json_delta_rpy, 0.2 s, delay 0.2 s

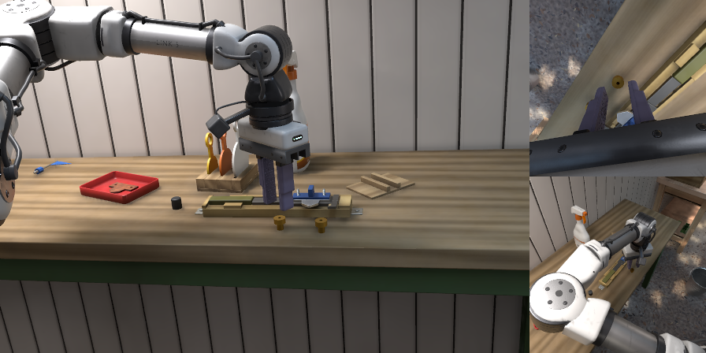R 647 133 53, 0 0 -100, -29 96 0, 29. Base. Camera 342 -650 401, 32 88 -35, 92 -37 -9

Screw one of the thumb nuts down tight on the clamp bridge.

{"arm": {"position": {"x": -0.1, "y": -0.1, "z": -3.6}, "rotation": {"roll": 0.0, "pitch": 0.0, "yaw": -1.5}}}
